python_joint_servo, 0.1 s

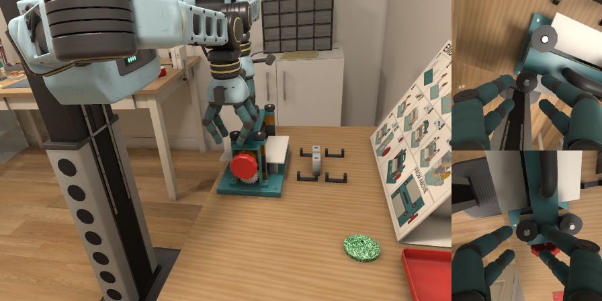R joints 104 41 -107 125 -86 78 -90, 363 -107 942, 0 0 -100, 99 -15 0, 35, tips 18 -25 132, 19 25 132, -19 25 131, -19 -25 131. L joints 85 37 -89 124 -94 91 17, 350 76 943, 0 0 -100, 33 -94 0, 34, tips 19 25 131, 19 -25 131, -19 -25 131, -19 25 131. Torso joints 692. Base. Camera 546 -757 1257, -26 85 -46, 96 24 -10
right.servo_j([1.818, 0.717, -1.873, 2.179, -1.494, 1.356, -1.567])
right.gripper.move(0.035)
right.move_thumb(0.018, -0.025, 0.132)
right.move_index(0.019, 0.025, 0.132)
right.move_middle(-0.019, 0.025, 0.131)
right.move_ring(-0.019, -0.025, 0.131)
left.servo_j([1.486, 0.645, -1.546, 2.172, -1.645, 1.587, 0.295])
left.gripper.move(0.034)
left.move_thumb(0.019, 0.025, 0.131)
left.move_index(0.019, -0.025, 0.131)
left.move_middle(-0.019, -0.025, 0.131)
left.move_ring(-0.019, 0.025, 0.131)
torso.move(0.692)
base.move(0.000, 0.000, 0.000)

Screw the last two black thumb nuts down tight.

right.servo_j([1.818, 0.706, -1.874, 2.145, -1.488, 1.357, -2.106])
right.gripper.move(0.028)
right.move_thumb(0.018, -0.019, 0.131)
right.move_index(0.019, 0.019, 0.131)
right.move_middle(-0.019, 0.020, 0.131)
right.move_ring(-0.019, -0.020, 0.131)
left.servo_j([1.472, 0.610, -1.534, 2.136, -1.651, 1.598, 0.851])
left.gripper.move(0.028)
left.move_thumb(0.018, 0.019, 0.131)
left.move_index(0.019, -0.020, 0.131)
left.move_middle(-0.019, -0.020, 0.131)
left.move_ring(-0.019, 0.020, 0.131)
